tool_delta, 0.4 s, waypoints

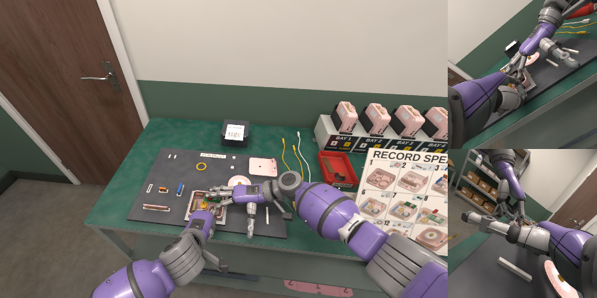R 33 621 331, -35 94 5, -93 -35 11, 96, tips 120 15 55, 30 111 121, 5 153 102, -18 145 97. L -51 605 244, 2 99 12, -12 12 -99, 0, tips 33 -78 95, 28 -109 121, 5 -40 64, -10 -37 59. Base. Head 5 45. Camera 624, 0 70 71, 100 0 0

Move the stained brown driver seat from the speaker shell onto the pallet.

R500501498500500500500t500500500i499499500m500500500r500500500 L500501498t500500500i500502500m500500500r500500500 B500500500
